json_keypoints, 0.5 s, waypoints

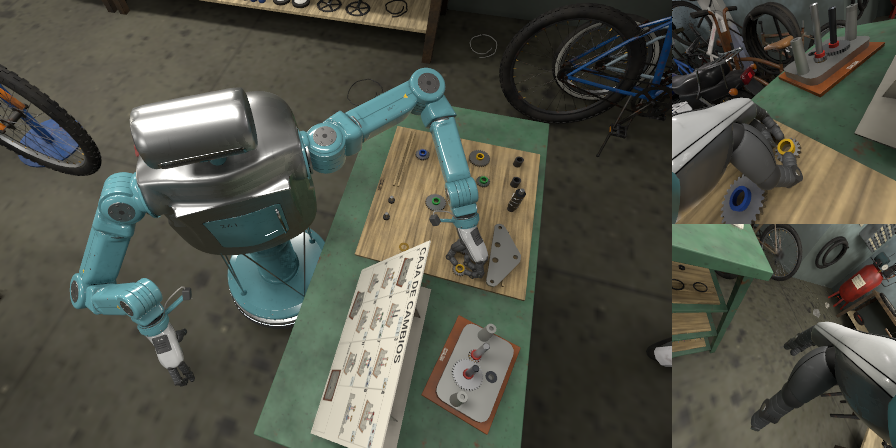R 425 -226 17, -10 0 -100, 100 0 -10, 96, tips 15 -12 123, 21 106 124, 4 106 125. L 405 517 14, 16 -30 -94, -88 -48 0, 12, tips 18 -28 107, 17 -67 107, 6 -44 74. Base. Camera 741 138 1026, -49 8 -87, 26 96 -6
{"right": {"points": [436.5, -226.3, 136.3, 367.1, -226.3, 22.5, 482.6, -226.3, 11.2], "thumb": [15.0, -12.0, 123.1], "index": [21.2, 105.6, 124.3], "middle": [4.0, 106.3, 125.3]}, "left": {"points": [385.3, 553.0, 126.7, 390.6, 509.1, 14.0, 419.0, 524.4, 14.0], "thumb": [17.5, -27.7, 106.5], "index": [17.3, -66.5, 107.5], "middle": [6.4, -43.6, 74.1]}, "base": [0.0, 0.0, 0.000]}

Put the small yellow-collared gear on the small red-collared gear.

{"right": {"points": [436.2, -226.4, 136.5, 367.0, -226.3, 22.5, 482.5, -226.3, 11.5]}, "left": {"points": [385.3, 553.0, 126.9, 396.0, 512.0, 14.1, 413.6, 521.5, 14.1], "thumb": [17.7, -34.1, 103.7], "index": [18.8, -57.6, 104.9], "middle": [6.4, -43.6, 72.6]}, "base": [0.0, -0.1, 0.000]}
